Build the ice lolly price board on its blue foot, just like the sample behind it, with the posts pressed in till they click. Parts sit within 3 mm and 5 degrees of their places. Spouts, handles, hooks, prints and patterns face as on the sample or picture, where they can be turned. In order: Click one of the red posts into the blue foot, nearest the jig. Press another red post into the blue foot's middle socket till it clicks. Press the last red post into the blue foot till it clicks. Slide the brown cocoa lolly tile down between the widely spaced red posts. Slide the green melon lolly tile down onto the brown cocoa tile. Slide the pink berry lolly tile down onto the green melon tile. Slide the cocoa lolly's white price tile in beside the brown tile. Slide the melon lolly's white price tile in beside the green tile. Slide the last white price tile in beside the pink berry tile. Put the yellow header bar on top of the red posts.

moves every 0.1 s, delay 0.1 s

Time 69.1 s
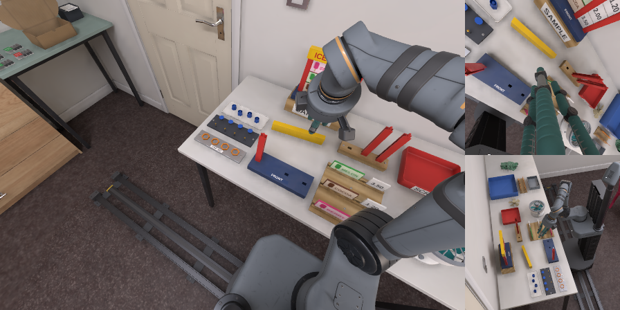C557 R568609349522590537548457577036e575539266

R555503500
R555503500501501499500
R555503500501501499500
R555503501501500499500
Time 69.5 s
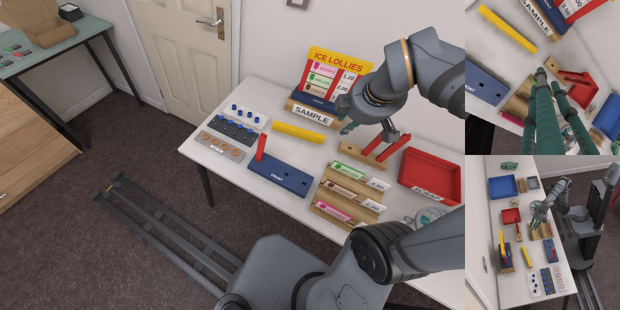C557 R592611349523590538548456576036e581539262

R555503501501500499500
R553503500501500499500
R549503500
R542502500501500498500
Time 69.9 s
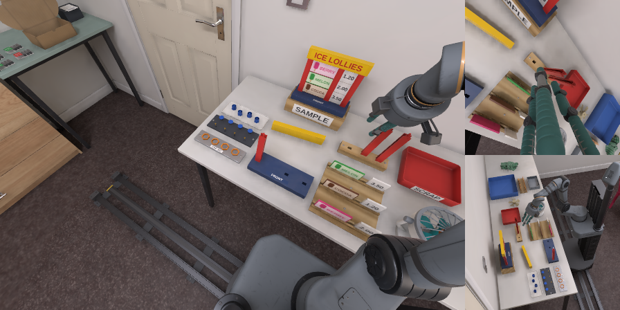C557 R615612350524589539547455576036e588540263

R529501501
R517500500501500499500
R506500500
hold
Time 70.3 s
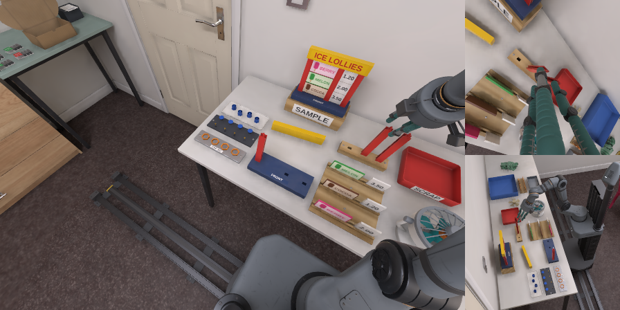C557 R627613350525588540546453575036e591540264

hold
hold
R501505502499500501500
R502511504498500501500
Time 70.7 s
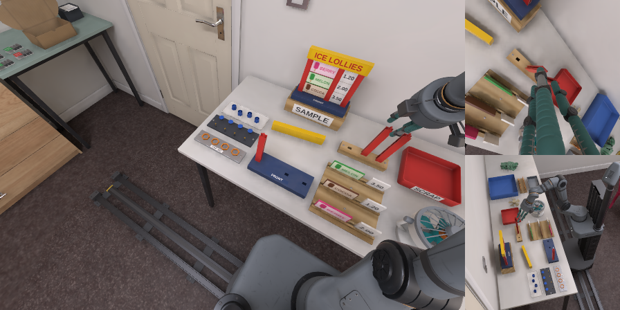C557 R627613350525588540546453575036e591540265

R505521508497500502500
R507529511497500502500
R508532512
R507528511
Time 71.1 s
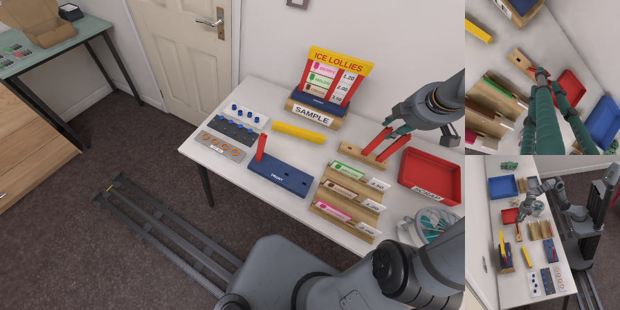C557 R629623353522591536548458577036e594543273

R505520507
R503513504
R501506502
hold
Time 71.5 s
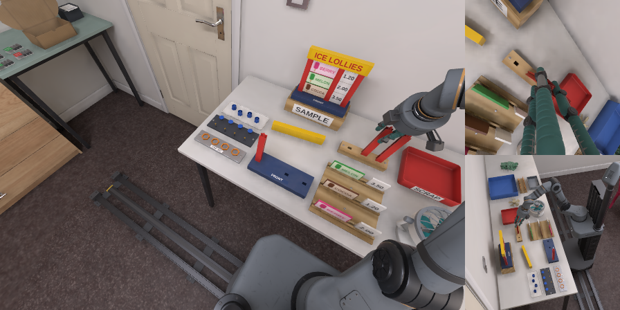C557 R631631356522591536548458577036e596544277

hold
R500500500500500500464
hold
hold
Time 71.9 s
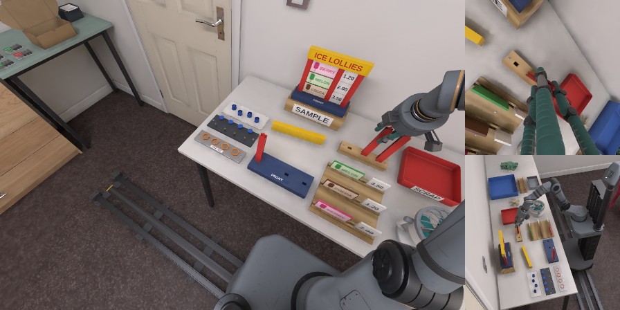C557 R631631356522591536548458577030e596544277

hold
hold
hold
hold
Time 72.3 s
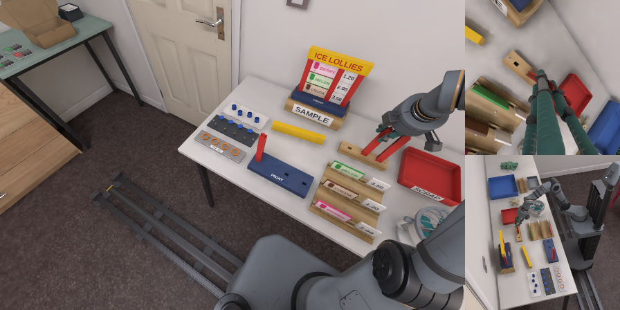C557 R631631356522591536548458577025e596544277

hold
hold
hold
R500494501
R500487501
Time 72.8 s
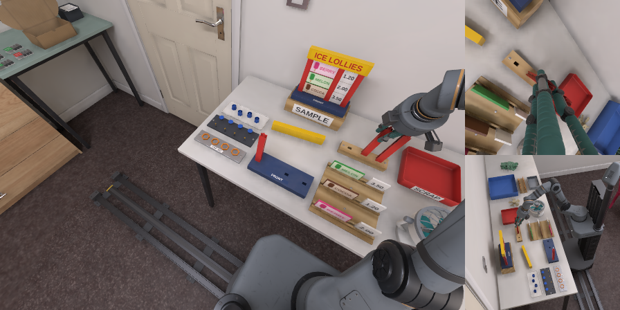C557 R631630356522591535548458577025e596544277

R499476500
R495468499
R482467494
R466472490
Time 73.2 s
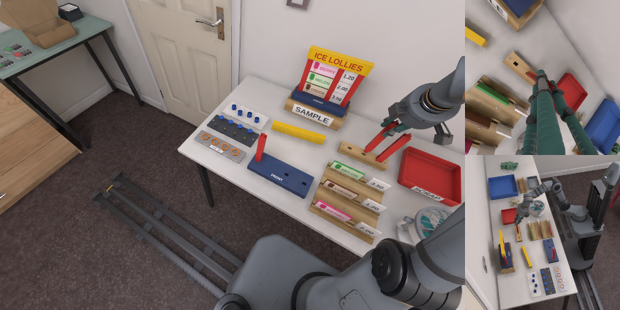C557 R627618355522590536548457577025e593542273

R455484487
R450495486
R449501485
R448501485
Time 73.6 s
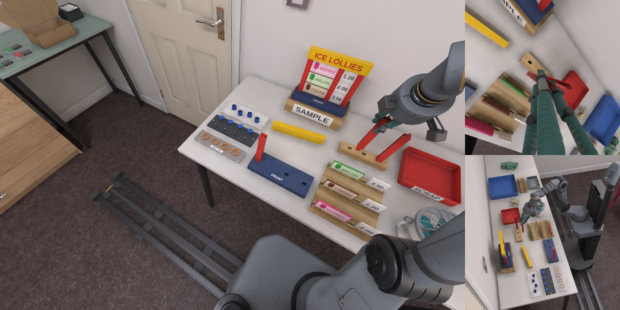C557 R610614350523590537547457577025e585539264

R447501485
R448501485
R449501485e496501494
R448501485e500501499
